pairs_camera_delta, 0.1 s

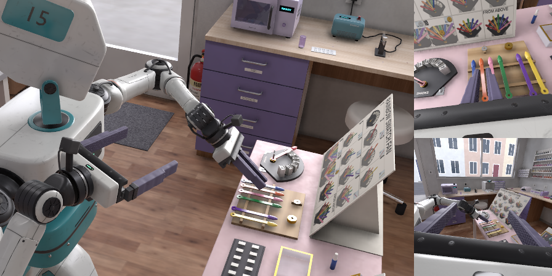R -123 24 1088, 61 -31 73, 76 49 -42, 128. L 154 125 1543, 66 71 23, -25 50 -83, 16. Base. Camera 963, 9 -84 -53

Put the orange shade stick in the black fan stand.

L: position x=+0 y=+2 z=+1 rotation rx=+2.7 ry=+0.7 rz=-0.7
